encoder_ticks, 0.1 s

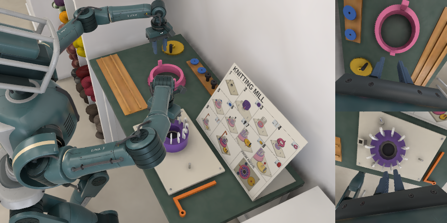R joints 116 26 -112 99 -68 77 31, 449 -87 149, 0 0 -100, 57 -82 0, 14. L joints 96 42 -92 58 -88 93 -69, 587 361 132, 1 0 -100, -99 -10 -1, 36. Torso joints 320. Base. Camera 184 -861 1143, 23 63 -74, 94 -34 0
3373,2343,768,3171,1278,2924,2396,14,3137,2529,1002,2708,1052,3110,1268,36,320,0,0,2048

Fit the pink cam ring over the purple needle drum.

3371,2341,768,3168,1278,2925,2395,14,3136,2527,1002,2702,1052,3109,1266,36,320,2,2,2043
